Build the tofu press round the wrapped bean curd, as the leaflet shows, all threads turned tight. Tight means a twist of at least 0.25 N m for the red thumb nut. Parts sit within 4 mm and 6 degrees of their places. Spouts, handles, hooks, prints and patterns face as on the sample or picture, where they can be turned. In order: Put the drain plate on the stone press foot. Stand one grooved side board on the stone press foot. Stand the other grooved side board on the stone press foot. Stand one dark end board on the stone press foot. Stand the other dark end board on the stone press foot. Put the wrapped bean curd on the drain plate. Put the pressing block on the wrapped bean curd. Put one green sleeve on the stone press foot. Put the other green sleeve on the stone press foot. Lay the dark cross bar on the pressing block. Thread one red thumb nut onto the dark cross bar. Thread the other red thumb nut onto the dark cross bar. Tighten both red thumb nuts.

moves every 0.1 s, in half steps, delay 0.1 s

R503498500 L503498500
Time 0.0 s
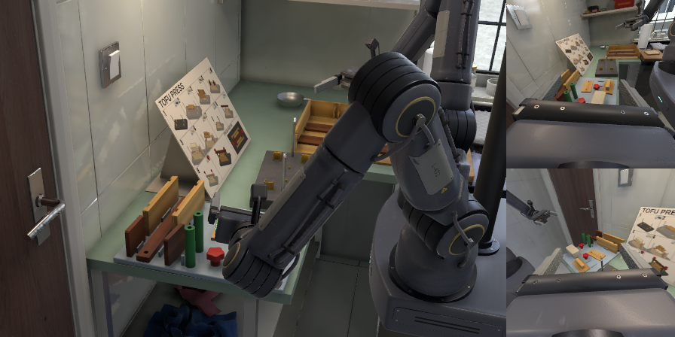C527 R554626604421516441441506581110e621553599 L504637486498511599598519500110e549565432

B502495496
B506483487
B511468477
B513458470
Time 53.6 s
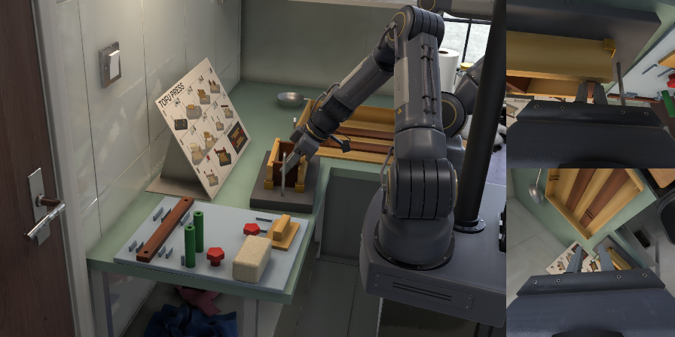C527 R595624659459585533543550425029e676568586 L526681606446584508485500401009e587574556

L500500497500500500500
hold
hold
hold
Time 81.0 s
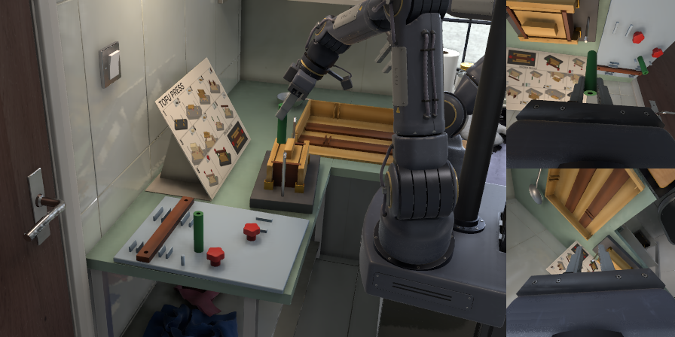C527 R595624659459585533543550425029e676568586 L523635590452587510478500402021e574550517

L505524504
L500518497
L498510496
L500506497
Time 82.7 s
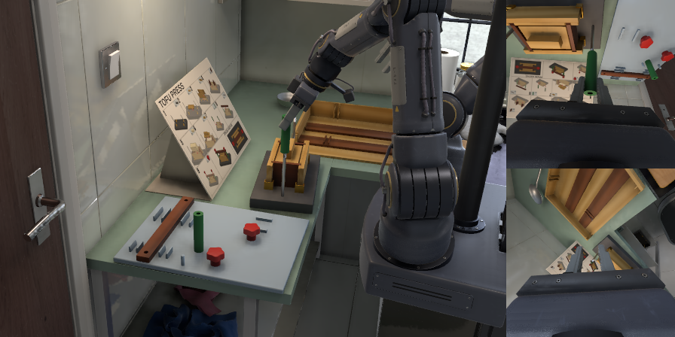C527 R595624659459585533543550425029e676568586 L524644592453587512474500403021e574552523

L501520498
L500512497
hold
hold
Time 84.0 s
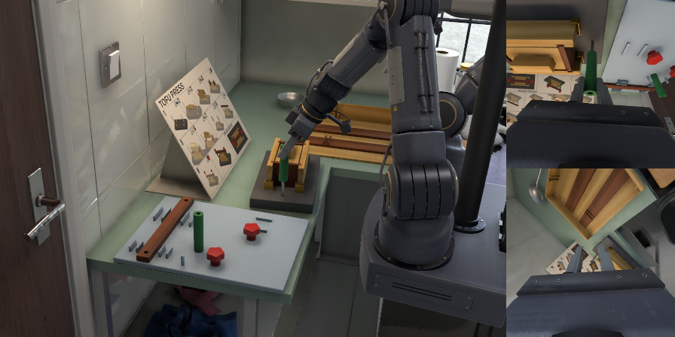C527 R595624659459585533543550425029e676568586 L524667593453587512474499403021e576560538

L500538497
L500524497
L500512497
hold
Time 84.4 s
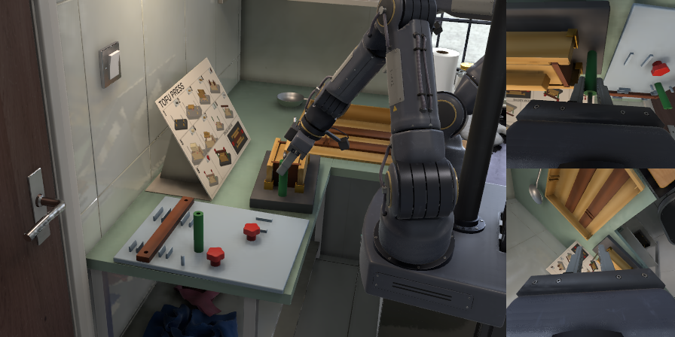C527 R595624659459585533543550425029e676568586 L524674593453587512474500403021e577562542

hold
L500500497500502500516
hold
hold
hold
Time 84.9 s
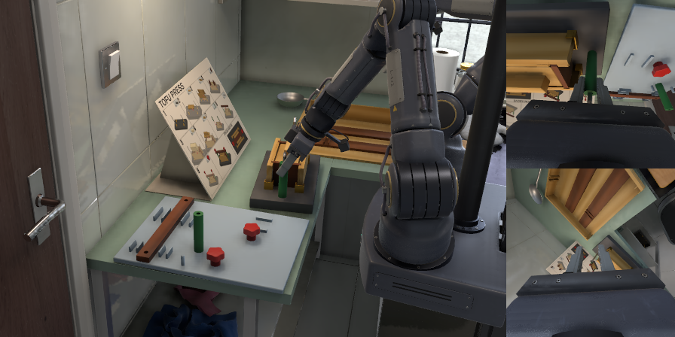C527 R595624659459585533543550425029e676568586 L524675592453587513473500404024e577563543

L500498500
hold
hold
hold
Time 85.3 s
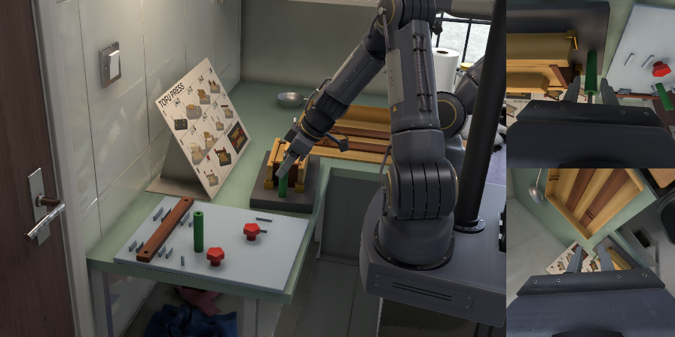C527 R595624659459585533543550425029e676568586 L524675593453587513473499404037e577563543

L500488497
L500474497
L500450497501496498500
L499430494501492498507e487470449
L493416487500488500500e486466438
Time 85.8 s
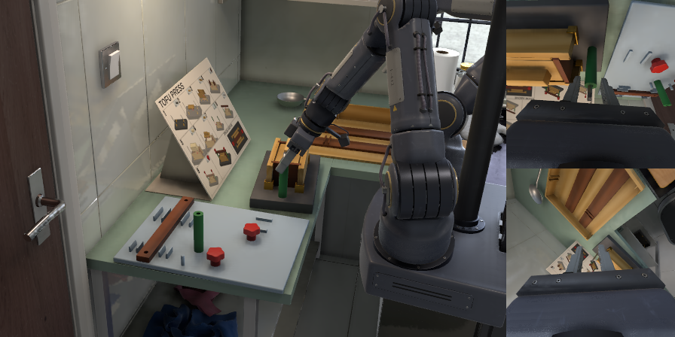C527 R595624659459585533543550425029e676568586 L524670592453587513474500403037e576560539

L481418472500486500500e489470440
L464434451500484500500
L451458433500482500500
L438484418498480499500
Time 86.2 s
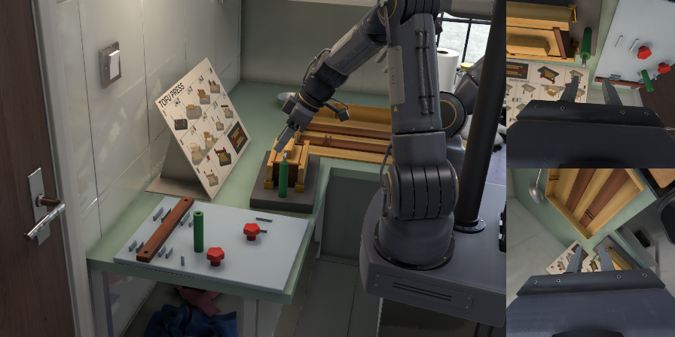C527 R595624659459585533543550425029e676568586 L519652585452587508485500401044e572553523

L434504412498480499500
L431522407500478500500
L432530408502478501500
L436534411502480501500
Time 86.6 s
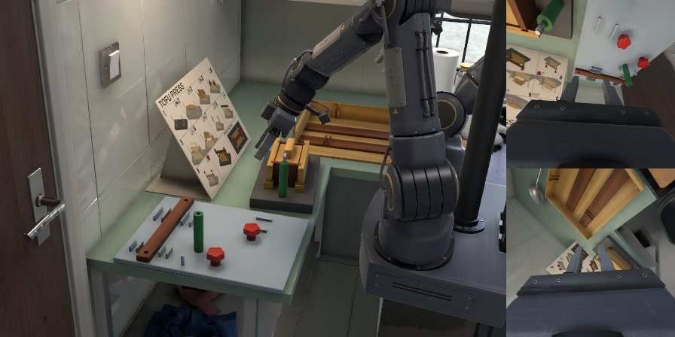C527 R595624659459585533543550425029e676568586 L507653570452588501498500400044e569552519

L434536409499480502500
L434536412499480502500
L436536416500480503500
L444532422500482503500
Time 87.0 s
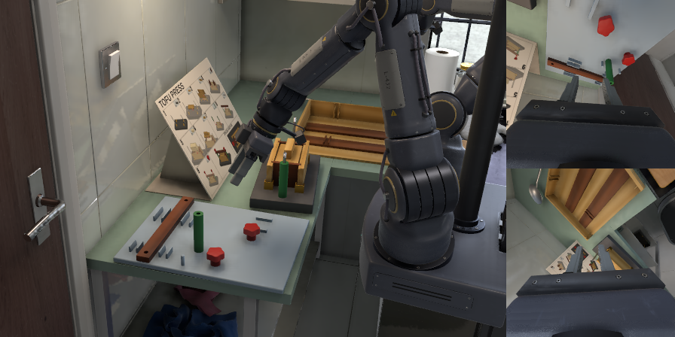C527 R595624659459585533543550425029e676568586 L493661552452587494513500401044e562553520

L454526436500484503500
L468518454499488502500
L478512470
L492504488500498500500
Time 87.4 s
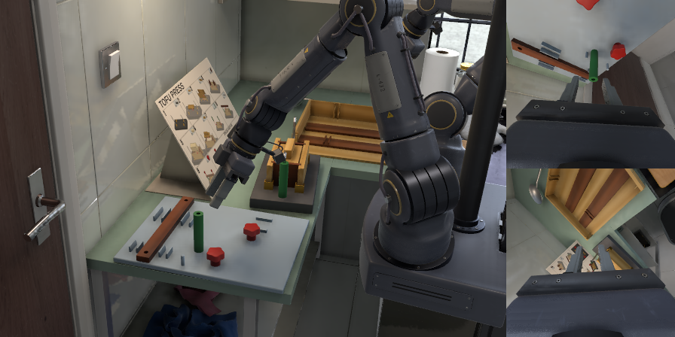C527 R595624659459585533543550425029e676568586 L483667538452587488524500403044e556556522

hold
L501498498
L501498498
L501500498
L497506498
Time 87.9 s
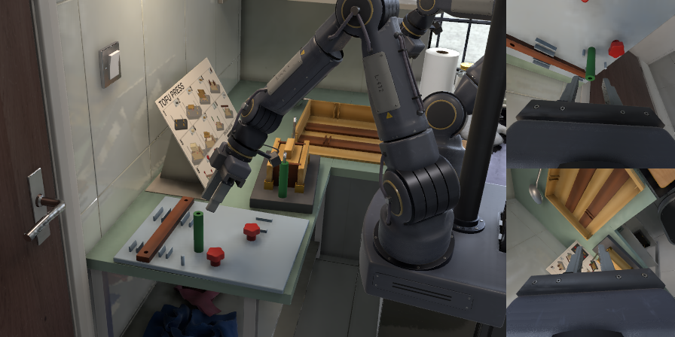C527 R595624659459585533543550425029e676568586 L481667537452587488525500403044e555556522

L492514497
L485526496
L481534495
L478540493
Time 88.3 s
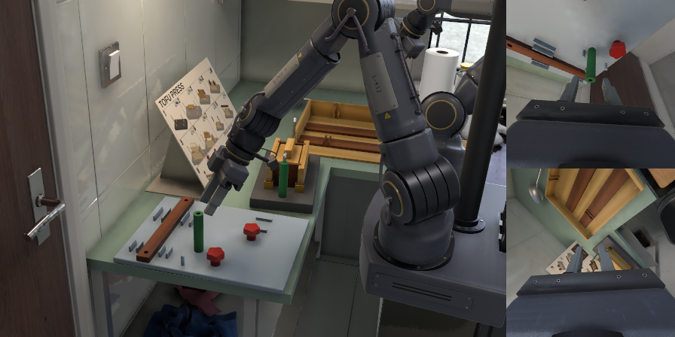C527 R595624659459585533543550425029e676568586 L480670537452587488525500403044e553558524

L479538494
L484530495
L489520494502500501473
L495510496
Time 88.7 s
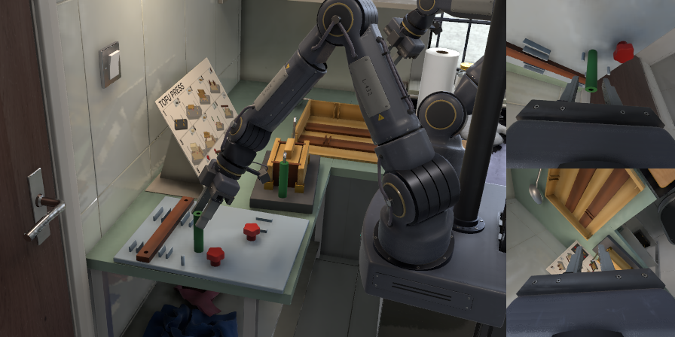C527 R595624659459585533543550425029e676568586 L475679536452587488525500403044e546564530

L500504497
hold
hold
hold
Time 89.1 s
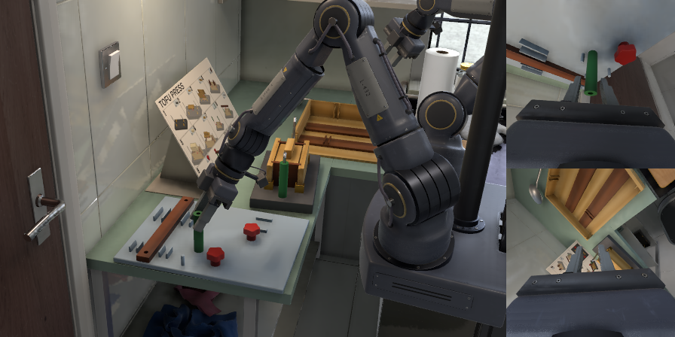C527 R595624659459585533543550425029e676568586 L475680535452587488525501403029e546565531

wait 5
L500500500
hold
hold
hold
L501488498
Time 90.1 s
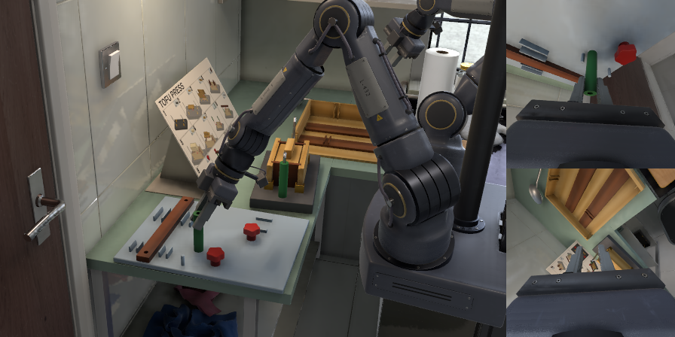C527 R595624659459585533543550425029e676568586 L475680535452587488525500403021e546565531

L503474500
L503456502500506500500
L505446509500512500500
L515440532500520500500
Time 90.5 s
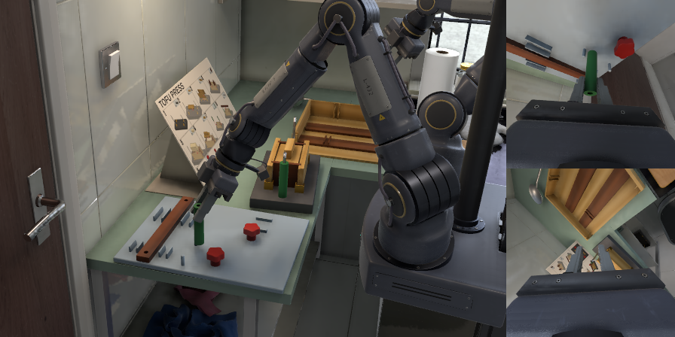C527 R595624659459585533543550425029e676568586 L475674536451587489522501403021e548562527

L528444558500526500500e526472457
L541448581500532500500e527478466
L546452593500536500500
L550456601500538500500
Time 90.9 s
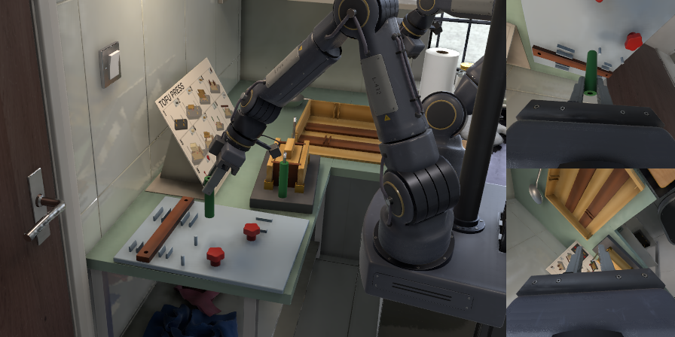C527 R595624659459585533543550425029e676568586 L481662549450587499503500400021e553556518

L550462601500538500500
L550464604500538500500
L552466605500538500500
L552468605500538500500
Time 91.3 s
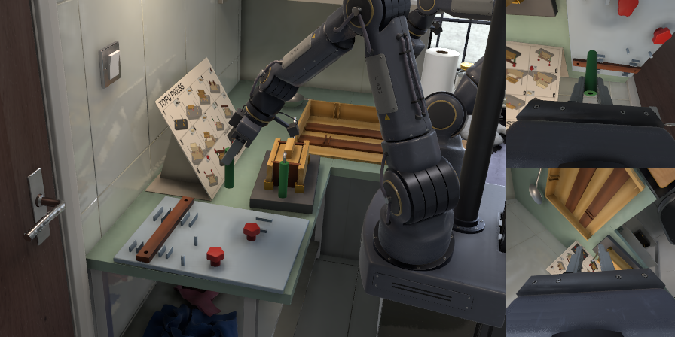C527 R595624659459585533543550425029e676568586 L492654571452587512476500403021e557554516

L552470605503538500500
L554470606503540500500
L552472602500538500500
L552472602500538500500
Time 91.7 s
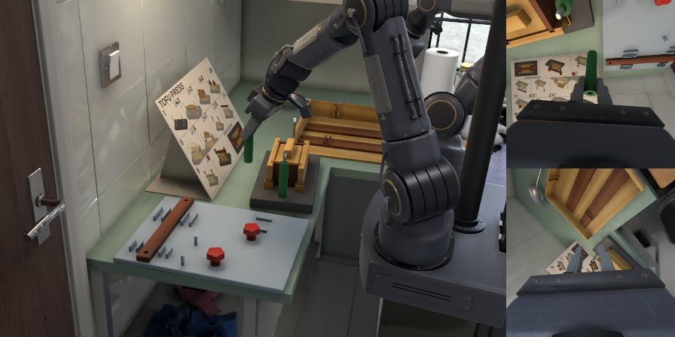C527 R595624659459585533543550425029e676568586 L504648596458587526447500415021e557555520

L555470605500538500500
L556472603501538498500
L555474602501538498500
L553474601502538501500
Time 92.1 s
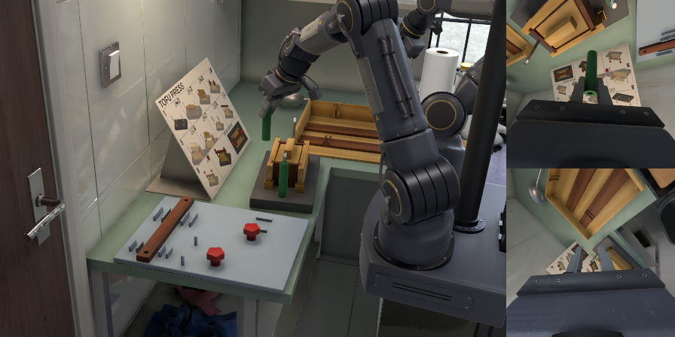C527 R595624659459585533543550425029e676568586 L516642618467587537426500433021e554559527

L555474602502538501500
L556476603503538500500
L555478602501538498500
L552482595500536500500
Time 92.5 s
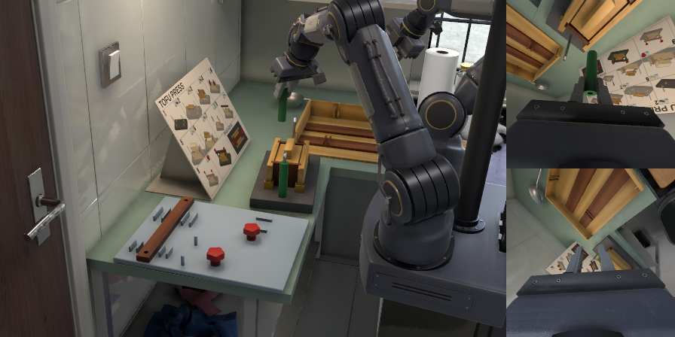C527 R595624659459585533543550425029e676568586 L526638637477587544412500453021e552564535

L547488583502532501500
L536496561503524500500
L525506543503516500500
L512514520502510501500
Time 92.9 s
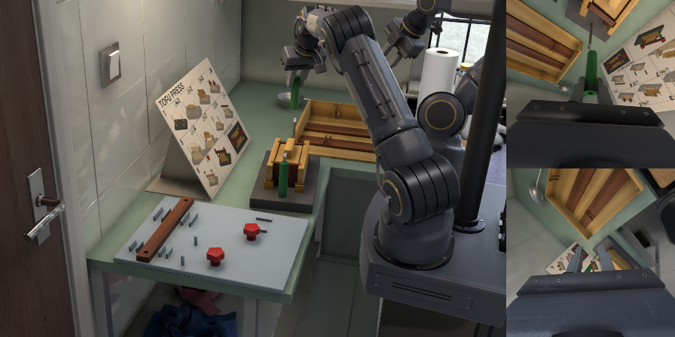C527 R595624659459585533543550425029e676568586 L535636653486587548404501472021e551574547

L506518505
L500514497
L500512497
L500506497
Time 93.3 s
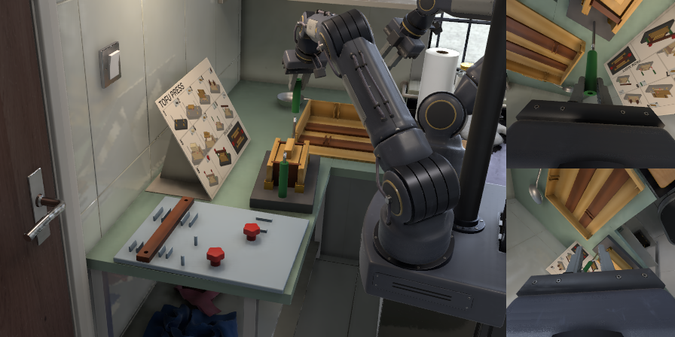C527 R595624659459585533543550425029e676568586 L536640655487586549403500475021e551576549

L501504496
hold
hold
hold
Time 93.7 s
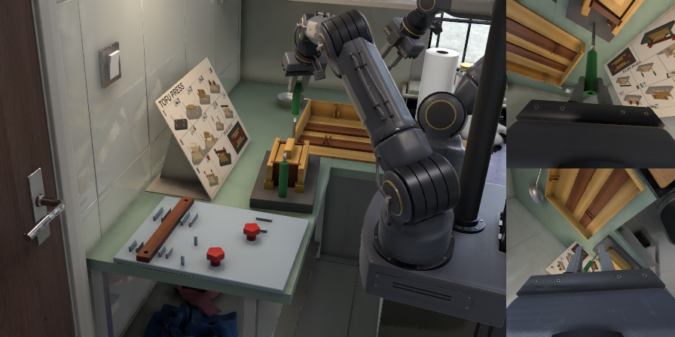C527 R595624659459585533543550425029e676568586 L536641655487586549403500475021e551576549

hold
L501506496
L501514496
L499522494
L501524496
L502522497
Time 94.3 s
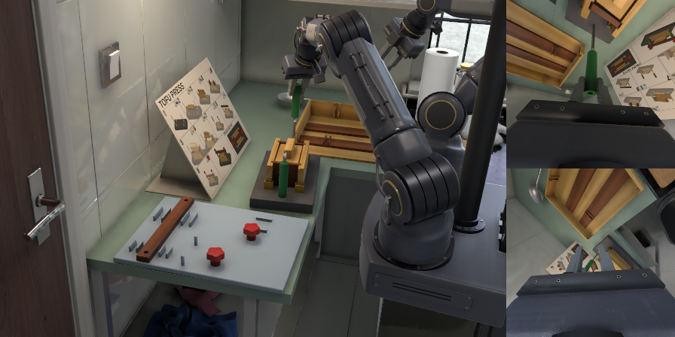C527 R595624659459585533543550425029e676568586 L536644655487586549403500475021e550577549

L501518498
hold
L500502497
hold
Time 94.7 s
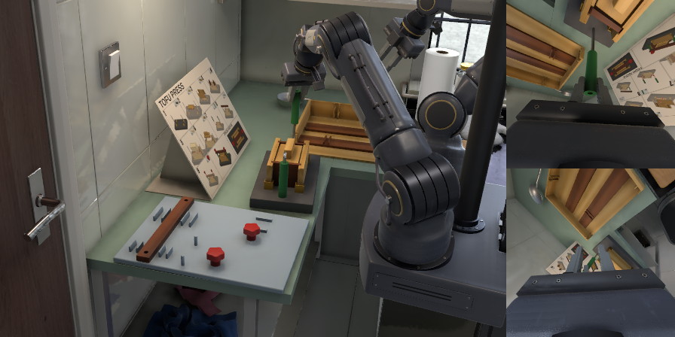C527 R595624659459585533543550425029e676568586 L536648654487587548403500475021e550578550

hold
L502508497
L502522497
L501544498
L500562497
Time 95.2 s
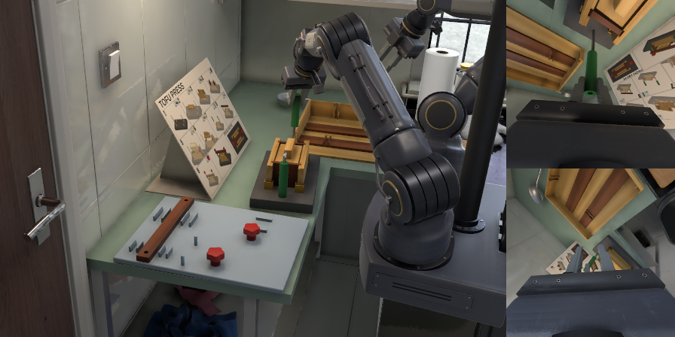C527 R595624659459585533543550425029e676568586 L536651654487586549403500475021e550578551

L500576497
L500574497
L502568497
L501558496
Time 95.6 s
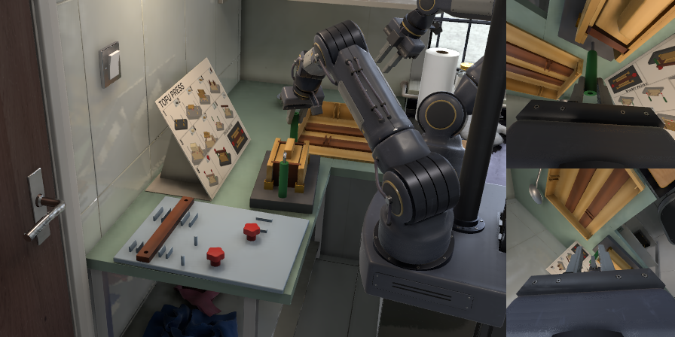C527 R595624659459585533543550425029e676568586 L536667654487587548403500475021e549583554

L500538497
L500524497
L501508498
hold
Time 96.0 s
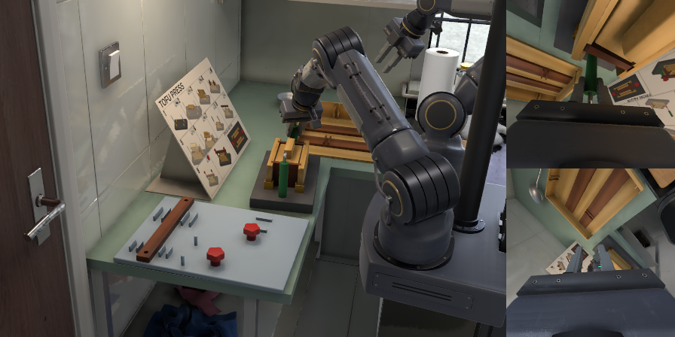C527 R595624659459585533543550425029e676568586 L536675654487586549403500475021e549587557

hold
hold
L500498497500500500516
hold
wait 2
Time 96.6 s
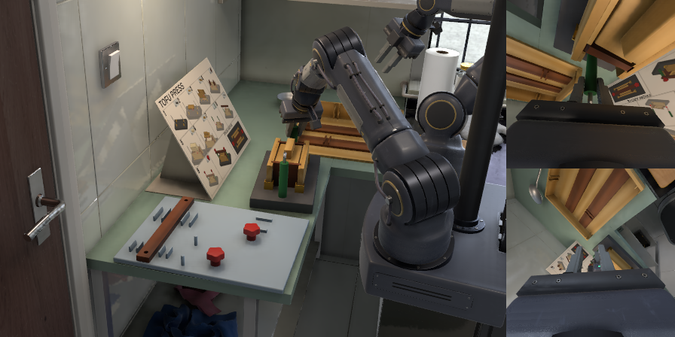C527 R595624659459585533543550425029e676568586 L536675654487587549403500475030e549587557

hold
hold
hold
hold
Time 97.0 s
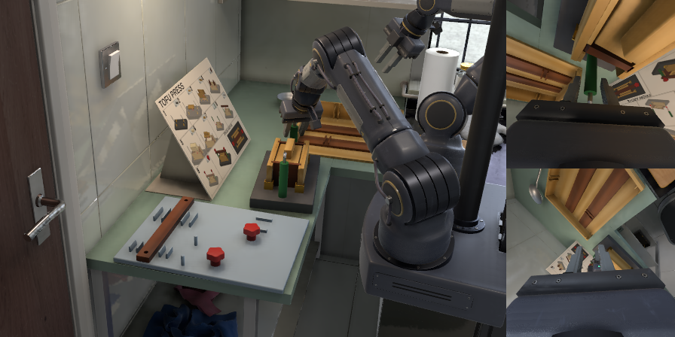C527 R595624659459585533543550425029e676568586 L536675654487587548403500475037e549587557

hold
L501488498e491500495
L501472498e492492491
L500446497501502498500e495480483
L499426494500504500515e497472478
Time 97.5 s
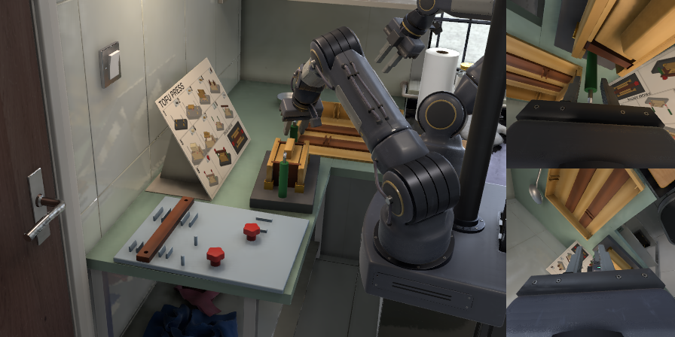C527 R595624659459585533543550425029e676568586 L536672654487587548403500475037e548586556

L492420484500506500500
L480426471500508500500
L461452449500510500500
L446474429500510500500
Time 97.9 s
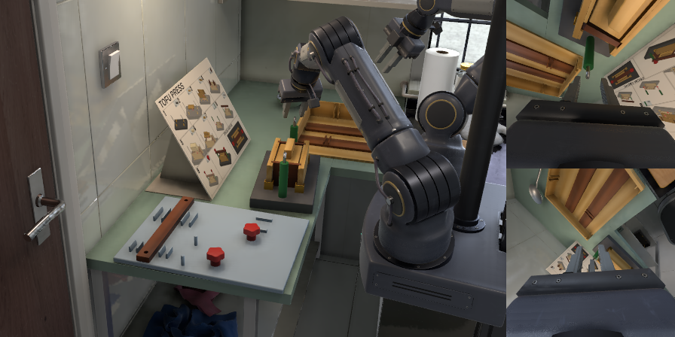C527 R595624659459585533543550425029e676568586 L534657652489587549402500479037e545580549

L438500418501510498500
L434516412501512498500
L433526411500512500500
L433528411500512500500
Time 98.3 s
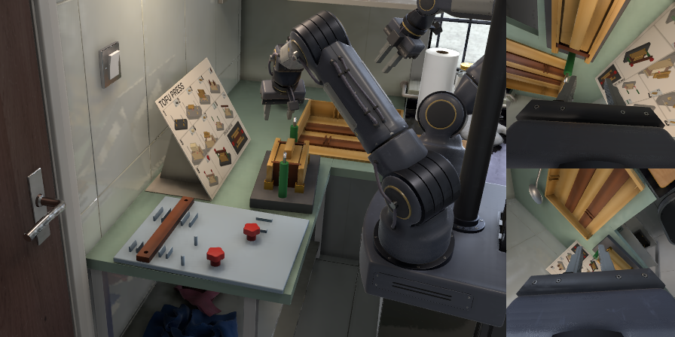C527 R595624659459585533543550425029e676568586 L521656636494586550401501486052e534575535

L434532409498512499500
L434530412500512500500
L434530412500512500500
L432530408500512500500
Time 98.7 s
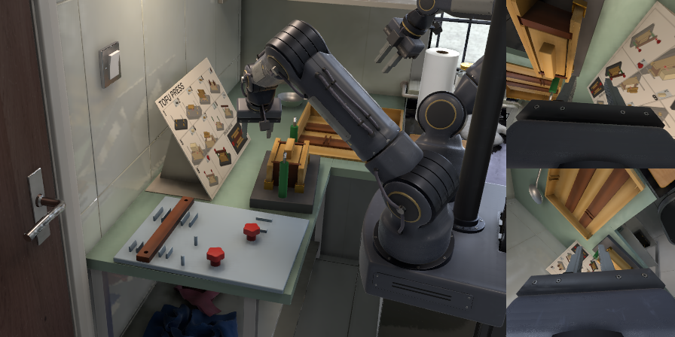C527 R595624659459585533543550425029e676568586 L507662618498586550400501495052e523577520

L436530411501512498500
L431532410503512500500
L434530412503512500500
L434530412500512500500
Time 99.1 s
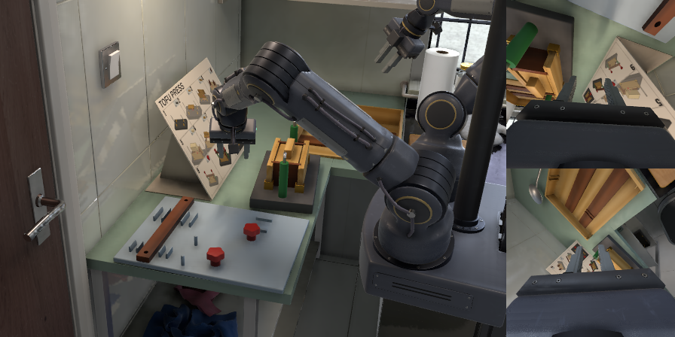C527 R595624659459585533543550425029e676568586 L492669600503586551400501504052e513583503

L433530411500514500500
L433530411502514501500
L434530412503512500500
L434530412503512500500
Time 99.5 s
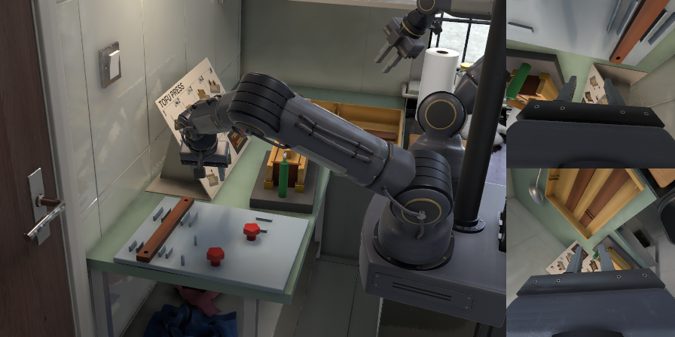C527 R594624659459585533543550425029e676568586 L478676581508585551401501513052e507593489

L434530412502512501500
L436530413502510501500e488554454
L441528420502510501500
L449524432501510498500
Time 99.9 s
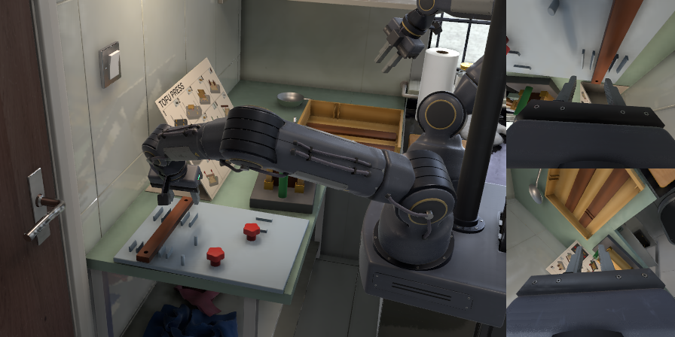C527 R594624659459585533543550425029e676568586 L464682564512585552402500522052e504603478

L465514454500506500500
L480508471500504500500
L493504487
L498500496
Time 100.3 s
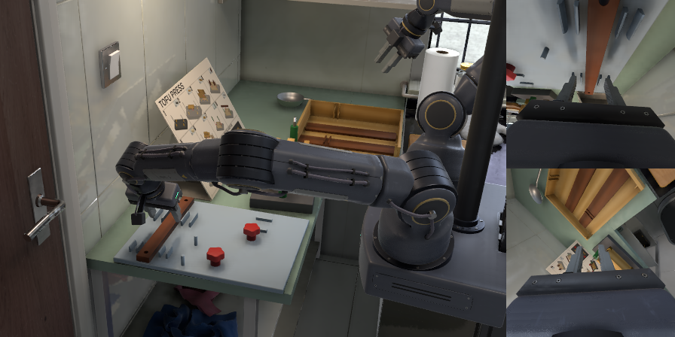C527 R594624659459585533543550425029e676568586 L456686553515584552404501527052e503610474

hold
hold
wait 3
L502498501
hold
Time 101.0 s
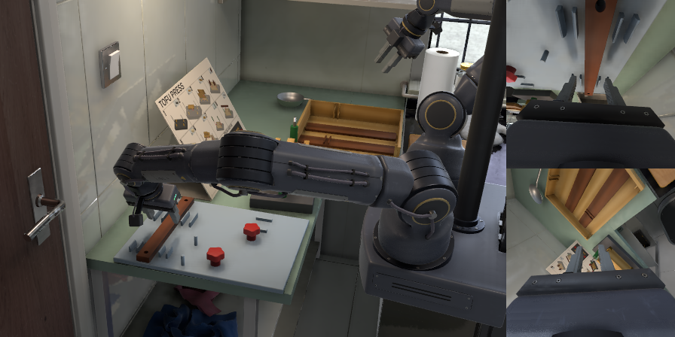C527 R594624659459585533543550425029e676568586 L455686552515584552404501527052e503610474

hold
hold
L503506505
L505516509
L506528518
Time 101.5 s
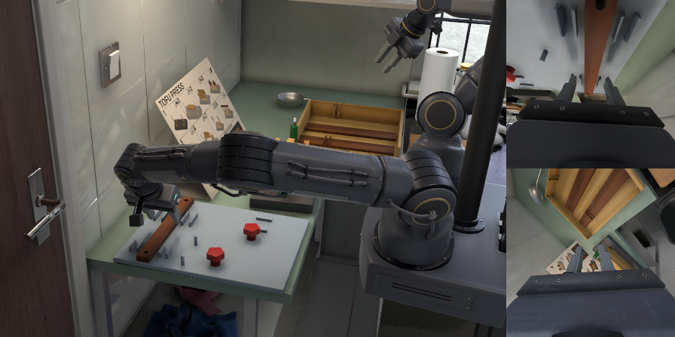C527 R594624659459585533543550425029e676568586 L455687553515584552404501527052e502611475

L505534522
L505530519
L506522515502500501473
L505512507
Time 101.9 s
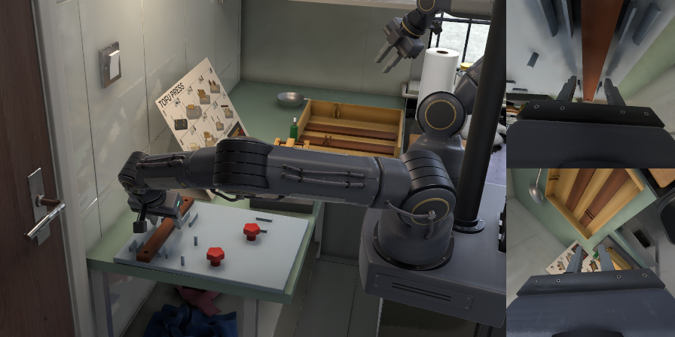C527 R594624659459585533543550425029e676568586 L456694557515584552404501527052e501614478

L503504502
hold
hold
hold
hold
